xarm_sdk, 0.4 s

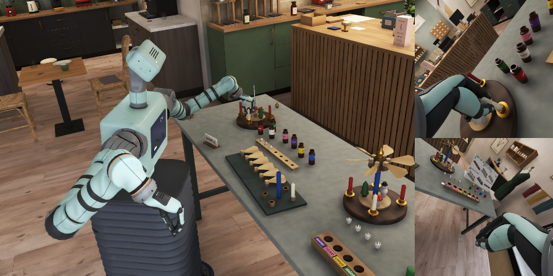R 320 -545 311, 0 0 -100, 100 -8 0, 0, tips 12 36 104, 18 44 105, 3 41 105. L 379 660 96, 1 -1 -100, -94 -35 -1, 6, tips 13 -28 105, 17 -49 106, 4 -45 105. Base. Camera 602 -1241 928, -21 87 -45, 98 19 -10
right.set_servo_cartesian([320.4, -544.7, 311.1, -180.0, -0.3, 85.2])
right.set_gripper_position(0)
right.move_thumb(12.5, 36.3, 104.1)
right.move_index(17.9, 44.3, 105.0)
right.move_middle(3.2, 41.2, 105.2)
left.set_servo_cartesian([379.0, 659.7, 96.0, -179.6, -0.5, -69.3])
left.set_gripper_position(62)
left.move_thumb(12.9, -28.5, 104.6)
left.move_index(17.4, -48.7, 105.7)
left.move_middle(3.6, -45.3, 105.4)
base.move(0.0, 0.0, 0.0)

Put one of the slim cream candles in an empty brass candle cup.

right.set_servo_cartesian([320.3, -544.7, 311.1, -180.0, -0.3, 85.2])
right.move_thumb(12.7, 39.9, 102.8)
right.move_index(17.6, 41.9, 104.1)
right.move_middle(3.4, 40.0, 104.5)
left.set_servo_cartesian([378.9, 659.8, 95.4, -179.6, -0.5, -69.3])
left.set_gripper_position(123)
left.move_thumb(13.1, -25.2, 104.8)
left.move_index(18.7, -52.2, 106.0)
left.move_middle(3.6, -47.8, 105.4)
